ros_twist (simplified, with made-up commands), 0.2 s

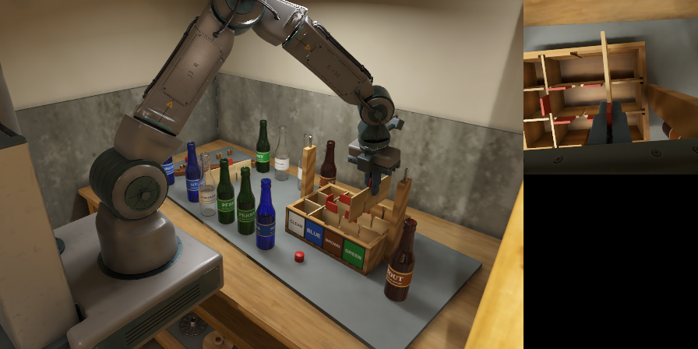R 552 -256 1034, 20 -2 -98, -7 -100 0, 3. Base. Camera -243 -594 1477, 67 59 -44, 66 -75 0

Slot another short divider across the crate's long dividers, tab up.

twist: {linear: {x: 0.005, y: 0.000, z: -0.112}, angular: {x: 0.00, y: 0.00, z: 0.00}}
gripper: {position: 0.000}
cmd_vel: {linear: {x: 0.000, y: 0.000}, angular: {z: 0.00}}
